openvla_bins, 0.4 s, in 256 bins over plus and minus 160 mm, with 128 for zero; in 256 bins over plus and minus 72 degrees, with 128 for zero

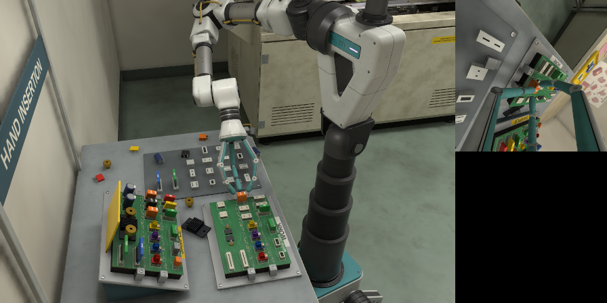R 35 110 1219, 13 99 -9, 17 -12 -98, 25, tips 0 4 195, 21 16 200, -22 16 201. Base. Camera 892, -1 -79 -61

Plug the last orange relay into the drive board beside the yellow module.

118 112 147 128 89 122 49 128 144 120 129 127 128 127 126 127 128 128 128
